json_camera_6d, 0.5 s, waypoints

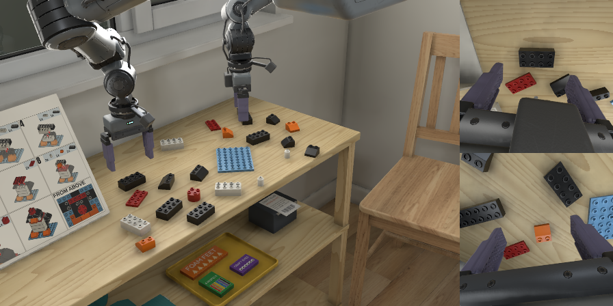R 33 -127 1610, 3 88 47, 10 46 -88, 94. L -247 14 1360, 3 88 47, 81 -29 50, 94. Base. Camera 719, -3 -88 -47
{"right": {"position": [0.033, -0.127, 1.610], "rotation": [0.995, -0.073, 0.073, 0.098, 0.463, -0.881], "gripper": 0.094}, "left": {"position": [-0.247, 0.014, 1.360], "rotation": [-0.582, -0.369, 0.725, 0.813, -0.292, 0.504], "gripper": 0.094}, "base": [0.000, 0.000, 0.000]}

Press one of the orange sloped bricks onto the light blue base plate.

{"right": {"position": [0.034, -0.112, 1.619], "rotation": [0.995, -0.073, 0.073, 0.099, 0.463, -0.881], "gripper": 0.094}, "left": {"position": [-0.246, 0.029, 1.368], "rotation": [-0.582, -0.370, 0.724, 0.813, -0.292, 0.504], "gripper": 0.094}, "base": [0.000, 0.000, 0.000]}
